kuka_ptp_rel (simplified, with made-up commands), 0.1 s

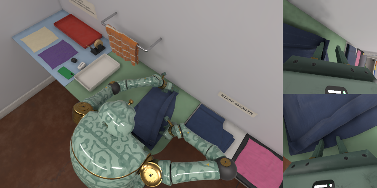R joints -49 127 44 135 -97 39 -27, 395 -140 17, 1 48 -88, 100 -5 -1, 40. L joints 78 14 -62 73 76 -59 73, 697 -37 40, 47 -61 -64, -4 -74 67, 40. Torso joints 194. Base. Camera 18 -254 1129, 40 32 -86, 62 -79 -1

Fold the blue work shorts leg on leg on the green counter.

R: GRIP(40.2)
L: PTP_REL {A1 0.08, A2 -0.40, A3 -0.03, A4 -0.48, A5 -0.09, A6 0.11, A7 -0.10}
